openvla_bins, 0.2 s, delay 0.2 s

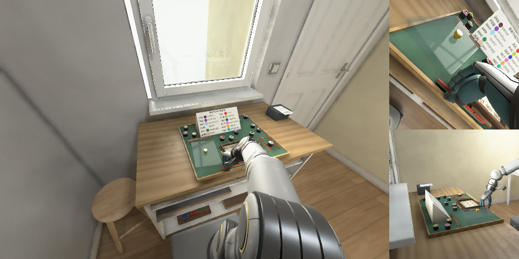R 158 182 628, 5 87 49, -29 -45 84, 12, tips 13 27 105, 18 52 105, 3 52 106. Base. Camera 569, 0 -78 -63

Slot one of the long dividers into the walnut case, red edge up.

128 128 128 128 128 128 0 128 130 128 128 125 128 128 126 128 128 128 128
